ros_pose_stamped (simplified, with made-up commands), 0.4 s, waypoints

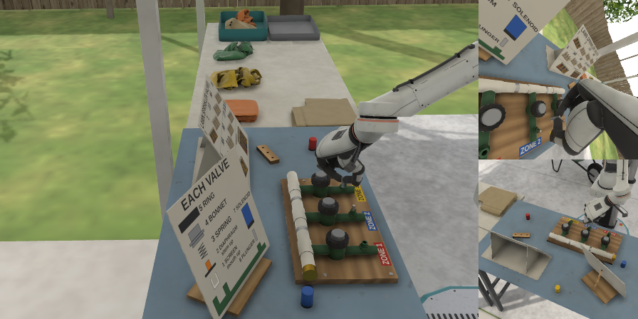R 633 64 1020, -33 -23 -92, 72 -69 -8, 0, tips 24 53 154, 26 77 156, 10 64 89, -14 60 79, -31 59 72. Base. Camera 887 1140 1723, 2 -86 -51, -100 -2 -1
pose: {position: {x: 0.6327, y: 0.0643, z: 1.0197}, orientation: {x: 0.897, y: 0.393, z: -0.200, w: 0.041}}
gripper: {position: 0.0000}
thumb: {thumb_x: 0.0245, thumb_y: 0.0533, thumb_z: 0.1537}
index: {index_x: 0.0263, index_y: 0.0769, index_z: 0.1559}
middle: {middle_x: 0.0096, middle_y: 0.0642, middle_z: 0.0886}
ring: {ring_x: -0.0142, ring_y: 0.0602, ring_z: 0.0793}
little: {little_x: -0.0313, little_y: 0.0590, little_z: 0.0725}
base: {forward: 0.0000, left: 0.0000, turn_left: 0.000}

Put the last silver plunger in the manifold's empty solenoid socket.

pose: {position: {x: 0.5935, y: 0.1525, z: 0.9930}, orientation: {x: 0.931, y: 0.295, z: -0.215, w: -0.008}}
gripper: {position: 0.0008}
thumb: {thumb_x: 0.0260, thumb_y: 0.0612, thumb_z: 0.1505}
index: {index_x: 0.0279, index_y: 0.0699, index_z: 0.1519}
middle: {middle_x: 0.0096, middle_y: 0.0643, middle_z: 0.0886}
ring: {ring_x: -0.0144, ring_y: 0.0606, ring_z: 0.0790}
little: {little_x: -0.0301, little_y: 0.0591, little_z: 0.0728}
base: {forward: -0.0001, left: 0.0000, turn_left: 0.000}
